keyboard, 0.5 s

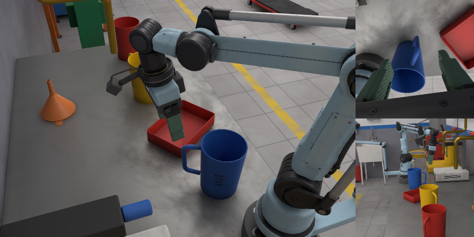R -13 465 523, 19 98 2, -37 5 93, 73. Camera 1541, 0 65 76, 100 -1 0

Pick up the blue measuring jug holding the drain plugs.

> d17 f39 w11 i2 e24 l2 x4
